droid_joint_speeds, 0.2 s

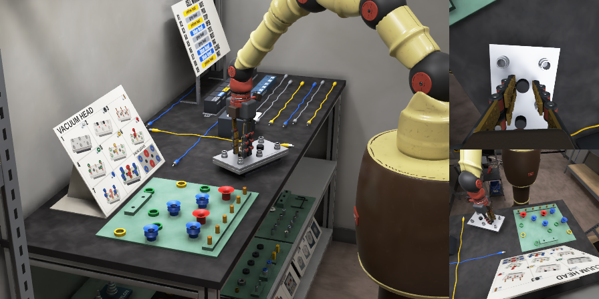R joints 48 50 28 61 0 41 -98, 501 -527 71, -1 0 -100, 77 -64 0, 32. Torso joints 414. Camera 510 1630 1006, 2 -92 -40, -100 -2 -1

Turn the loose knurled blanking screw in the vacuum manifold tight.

[0.01, -0.01, 0.01, 0.01, 0.06, -0.03, -1.24, 1.00, 0.000]
